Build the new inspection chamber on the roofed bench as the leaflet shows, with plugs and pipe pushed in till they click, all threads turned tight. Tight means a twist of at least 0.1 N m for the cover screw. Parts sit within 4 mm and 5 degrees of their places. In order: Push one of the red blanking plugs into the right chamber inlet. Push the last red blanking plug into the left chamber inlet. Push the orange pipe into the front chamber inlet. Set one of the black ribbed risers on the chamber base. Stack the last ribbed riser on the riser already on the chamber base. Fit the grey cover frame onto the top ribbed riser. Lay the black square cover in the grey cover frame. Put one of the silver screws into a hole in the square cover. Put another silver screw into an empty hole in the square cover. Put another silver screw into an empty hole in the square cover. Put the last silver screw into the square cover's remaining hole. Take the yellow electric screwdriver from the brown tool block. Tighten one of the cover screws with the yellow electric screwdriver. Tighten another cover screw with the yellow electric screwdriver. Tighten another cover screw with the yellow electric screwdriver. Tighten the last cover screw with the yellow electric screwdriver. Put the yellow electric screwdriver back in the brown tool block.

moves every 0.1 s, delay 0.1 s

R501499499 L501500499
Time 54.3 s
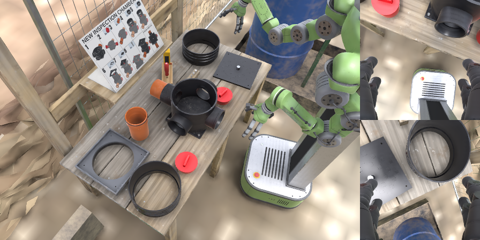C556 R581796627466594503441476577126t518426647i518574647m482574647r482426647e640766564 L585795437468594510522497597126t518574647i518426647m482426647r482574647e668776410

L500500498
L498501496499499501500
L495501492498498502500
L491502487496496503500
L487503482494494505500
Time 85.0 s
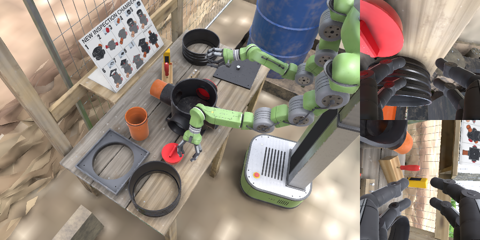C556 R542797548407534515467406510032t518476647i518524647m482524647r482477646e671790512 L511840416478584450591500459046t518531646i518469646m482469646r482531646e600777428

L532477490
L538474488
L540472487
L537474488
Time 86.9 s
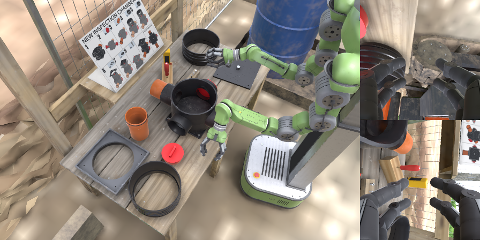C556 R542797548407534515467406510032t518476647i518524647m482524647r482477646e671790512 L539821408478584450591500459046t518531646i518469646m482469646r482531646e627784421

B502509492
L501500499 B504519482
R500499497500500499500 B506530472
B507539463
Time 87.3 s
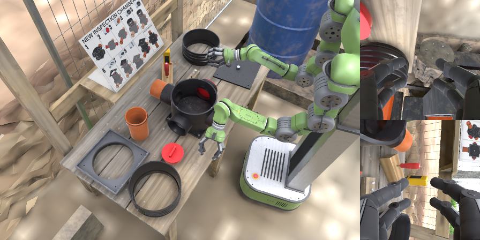C556 R543797549408534518468406512032t518476647i518524647m482524647r482477646e671790509 L535820409476584451590500456046t518531646i518469646m482469646r482531646e624784419

B509547456
R500499498 B511553450
B513559444
B514563440
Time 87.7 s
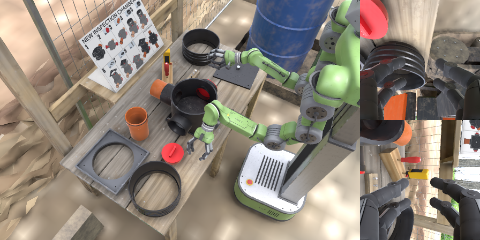C556 R546797547411535530469406516032t518476647i518524647m482524647r482477646e667790493 L519821409470584455583500445046t518531646i518469646m482469646r482531646e610784410

B515565438
B515565438
B515564439
B514561442
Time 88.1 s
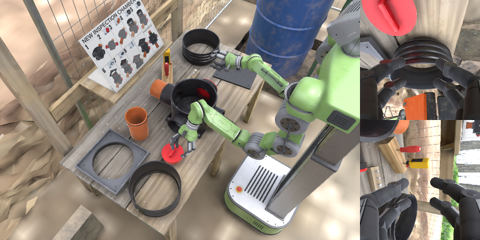C556 R548797546418535545472406521032t518476647i518524647m482524647r482477646e659790471 L498821414462584461572500431046t518531646i518469646m482469646r482531646e588784399

B512557446
B510551451
B509544458
B507536466
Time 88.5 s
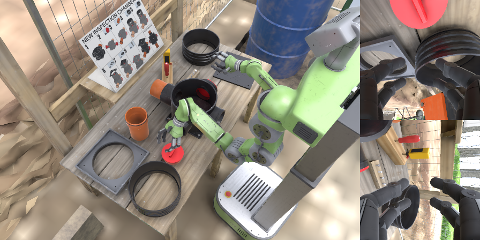C556 R551797544426535557475406525032t518476647i518524647m482524647r482477646e649790453 L481821422457584467561500420046t518531646i518469646m482469646r482531646e567784393

B505526475
B503516484
hold
hold
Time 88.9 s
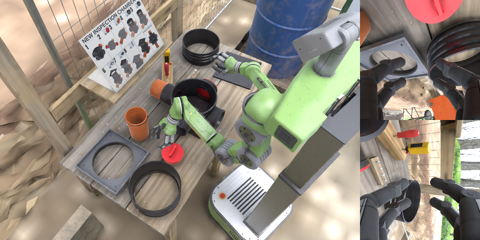C556 R552797543430535562477406527032t518476647i518524647m482524647r482477646e642790445 L474821426455584470555500417046t518531646i518469646m482469646r482531646e556784391

hold
hold
hold
hold
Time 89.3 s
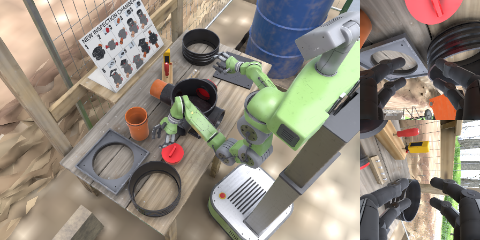C556 R553797544429535562477406527032t518476647i518524647m482524647r482477646e642790445 L475821427454584470555500417046t518531646i518469646m482469646r482531646e556784391

hold
hold
hold
L508506501
